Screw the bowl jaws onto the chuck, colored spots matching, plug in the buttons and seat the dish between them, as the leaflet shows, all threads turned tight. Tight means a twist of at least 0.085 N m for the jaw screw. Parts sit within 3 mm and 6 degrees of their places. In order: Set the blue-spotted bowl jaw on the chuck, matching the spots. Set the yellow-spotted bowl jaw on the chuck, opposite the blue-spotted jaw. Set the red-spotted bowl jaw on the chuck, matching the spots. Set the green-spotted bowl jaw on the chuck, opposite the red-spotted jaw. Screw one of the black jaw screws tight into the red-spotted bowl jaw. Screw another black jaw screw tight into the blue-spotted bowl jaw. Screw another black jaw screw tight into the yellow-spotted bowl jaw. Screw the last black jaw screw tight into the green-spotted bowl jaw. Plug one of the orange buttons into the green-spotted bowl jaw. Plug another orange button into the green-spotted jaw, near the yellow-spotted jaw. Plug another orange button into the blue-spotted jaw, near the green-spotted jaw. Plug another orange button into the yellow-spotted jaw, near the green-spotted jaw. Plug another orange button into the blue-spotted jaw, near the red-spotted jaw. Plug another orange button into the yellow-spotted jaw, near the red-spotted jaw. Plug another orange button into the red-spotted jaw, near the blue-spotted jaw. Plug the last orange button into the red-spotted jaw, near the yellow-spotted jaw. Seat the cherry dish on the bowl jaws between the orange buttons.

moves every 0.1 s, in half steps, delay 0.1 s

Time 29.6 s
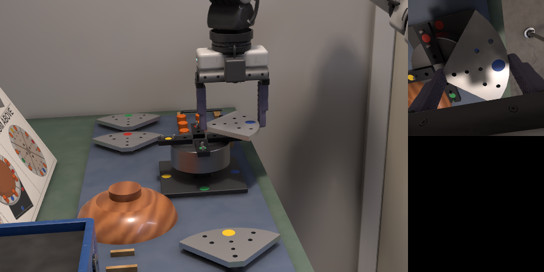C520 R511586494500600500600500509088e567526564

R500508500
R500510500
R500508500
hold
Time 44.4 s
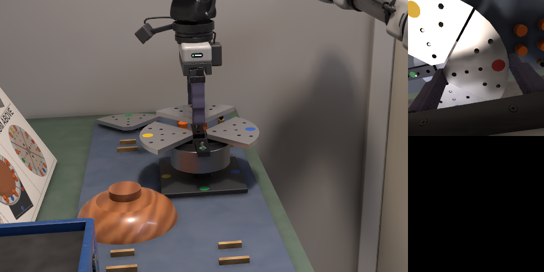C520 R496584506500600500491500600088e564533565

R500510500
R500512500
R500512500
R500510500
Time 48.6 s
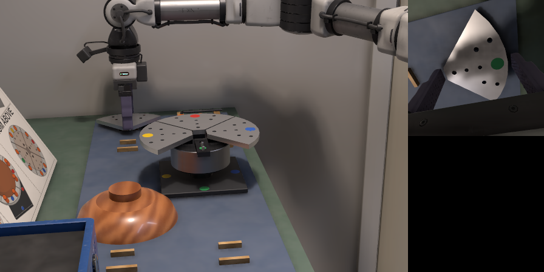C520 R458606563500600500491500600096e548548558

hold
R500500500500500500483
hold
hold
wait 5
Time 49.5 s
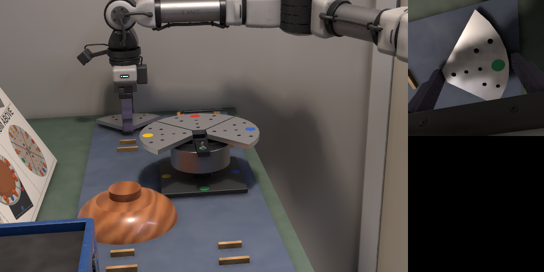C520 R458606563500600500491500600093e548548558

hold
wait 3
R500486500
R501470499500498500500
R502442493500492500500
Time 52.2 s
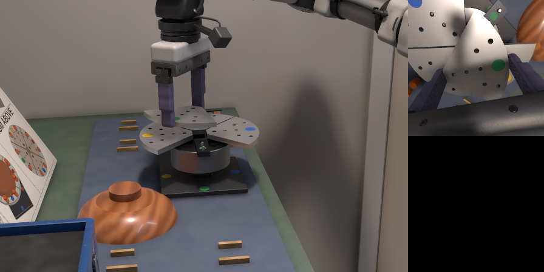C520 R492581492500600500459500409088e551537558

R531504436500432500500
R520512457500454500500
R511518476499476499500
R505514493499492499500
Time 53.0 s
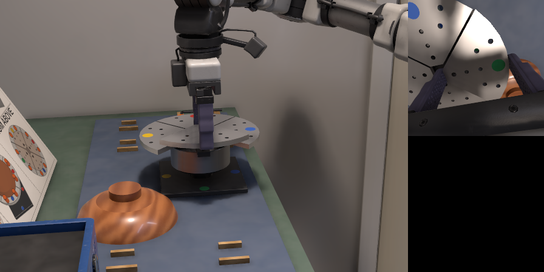C520 R499584479500600500510500400088e544541554

R499508501
R497510503
R499510501
R499510501
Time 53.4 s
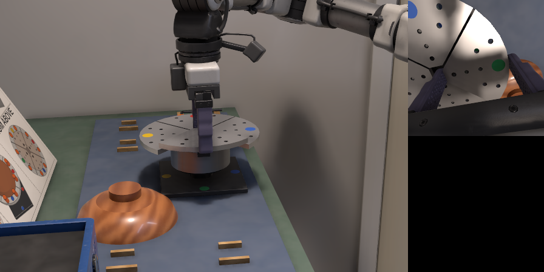C520 R498586479500600500510500400088e544542554

R500510500
R500510500
R500510500
R500508500
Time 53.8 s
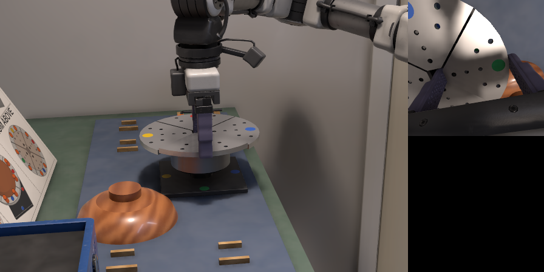C520 R498588479500600500510500400088e544543555

hold
hold
R500502500500500500510
R500502500500500500508
hold
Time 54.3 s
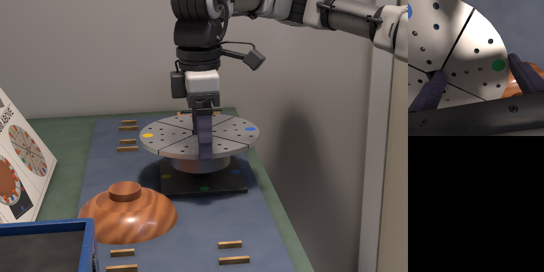C520 R498589479500600500510500400088e544543555

hold
R500494500
R500482500
R501464507
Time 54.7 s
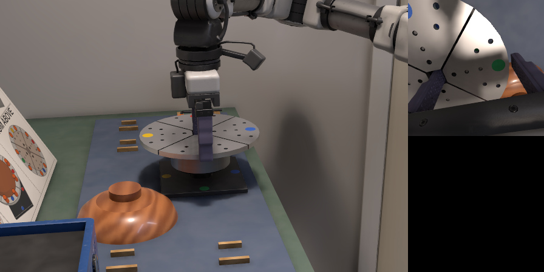C520 R498588479500600500510500400096e544543555

R506444527e526452511
R513442556500500500460e554446529
R523464590500502500460e583468549
R527488613500502500460e599494558
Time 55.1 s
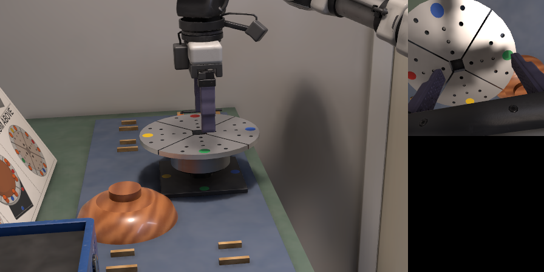C520 R500578487500600500510500400096e550535557

R528498626500502500500e615484555
R531500626500502500500e611490545
R533500625e604506537
R529516617500502500460
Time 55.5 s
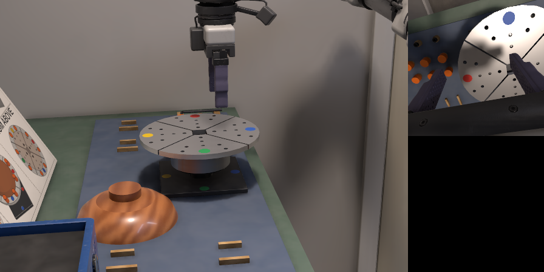C520 R506577512500600499508499400085e572533568

R524548600501504499460
R518576573503502500460
R510590537503500500474
R502582511
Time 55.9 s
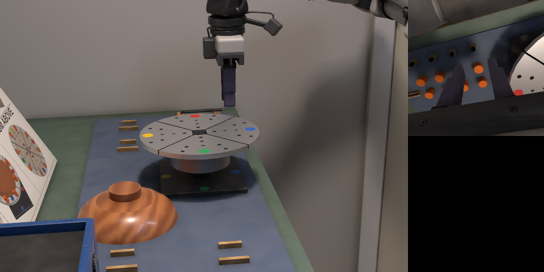C520 R511588530500600500507500400027e588541573

R500560500
R500534500
R500514500
hold
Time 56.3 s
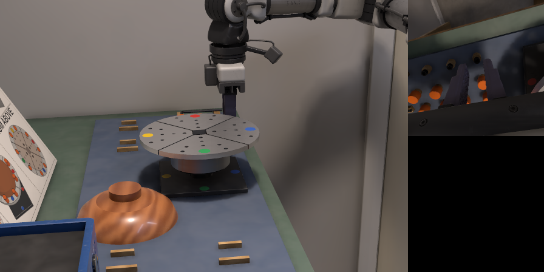C520 R511599530500600500507500400023e589547574

hold
R500512497
R500522497
R500528497
R500524500
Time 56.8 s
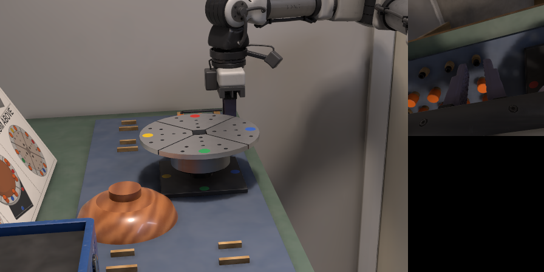C520 R511601530500600500507500400023e589549574

R500516500
hold
hold
R500500500500500500478
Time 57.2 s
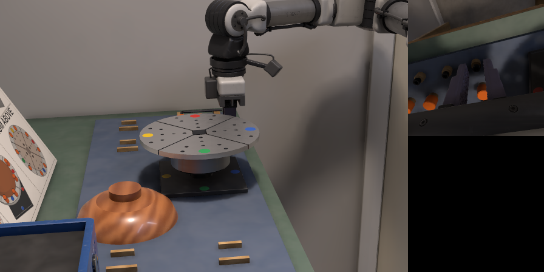C520 R511605530500600500507500400023e589550574

hold
hold
hold
hold
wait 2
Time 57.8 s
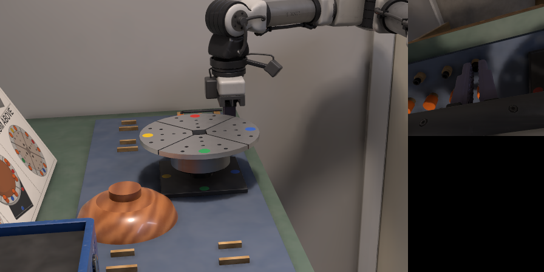C520 R511605530500600500507500400009e589550574

hold
R500486500
R500466500
R500436497
R496410493500498500500
R484396468500488500500
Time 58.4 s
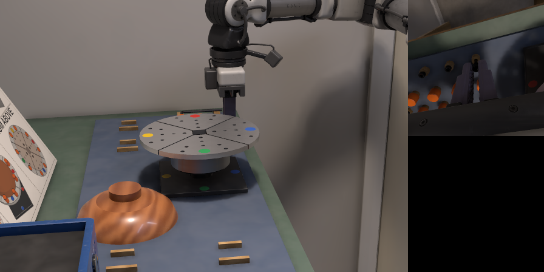C520 R511598530500600500507500400009e589547574

R471402442499478499500
R459432410499466499500
R450466392500460500500
R448490390500458500500
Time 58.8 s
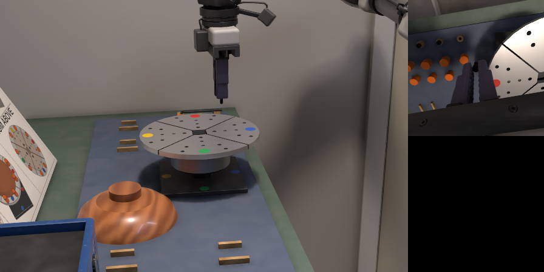C520 R506579519500600500521500402009e578537571

R455502403500462500500
R470512435499474501500
R483520467499488501500
R493516490499496501500
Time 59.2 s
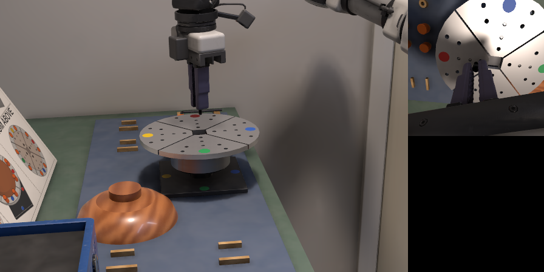C520 R497579500501600500545500411009e559536563

hold
hold
hold
R501502501
R501504501
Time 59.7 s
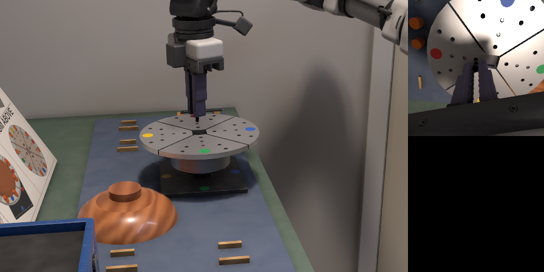C520 R496581499500600500547500412009e558537563

R503508500
R503510500
R500512500
R499512501
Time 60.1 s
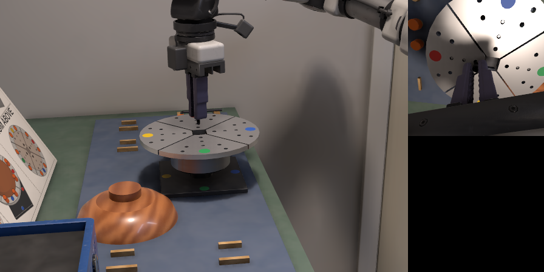C520 R497582499500600500547500412009e558537563

R499512501
R500512500
R500512500
hold
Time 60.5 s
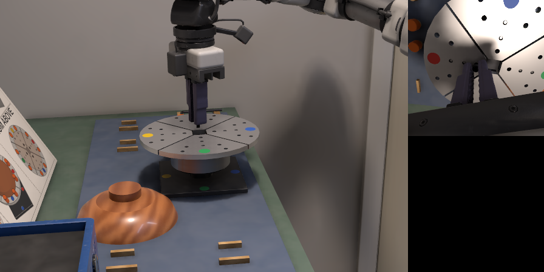C520 R496585499500600500547500412009e558539563

hold
hold
R500502500500526500500
R499502501501556499500
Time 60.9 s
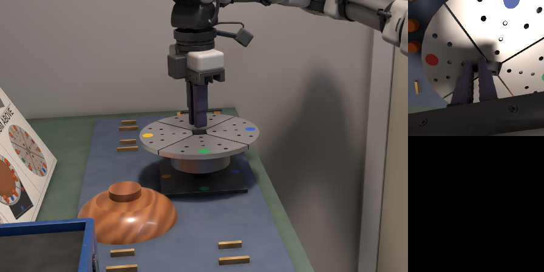C520 R496586499500600499547499412009e558539563

R500500503501586499500
R500500503500606500500
R500500503500618500500
R499500501501620499500
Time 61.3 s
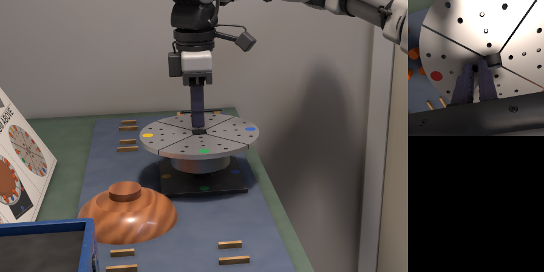C520 R496586499500600499495499400009e559536563

R499500501501620499500
R499500501500622500500
R500500503500622500500
R499500501500620500500e510456491
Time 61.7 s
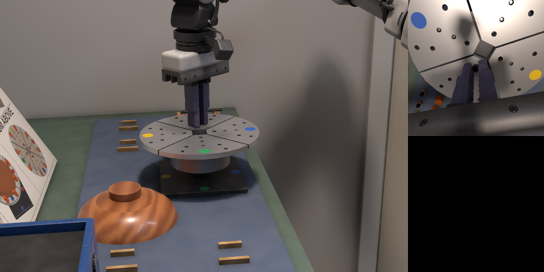C520 R497586499500600500422500438009e560529562

R499500501500620500500e504482496
R499500501501620499500e500492497
R499500501501620499500e500492497
R499500501500620500500e500500500
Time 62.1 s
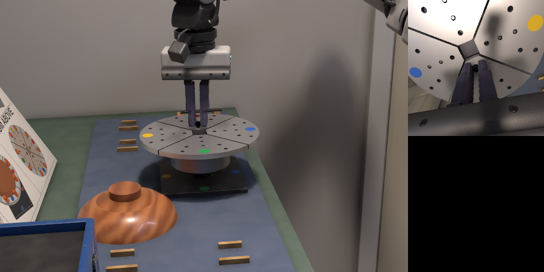C520 R497586499500600500402500518009e561525561

R499500501500622500500
R499500501500620500500e500500500
R499500501501620499500e499504501
R499500501500620500500e500502500
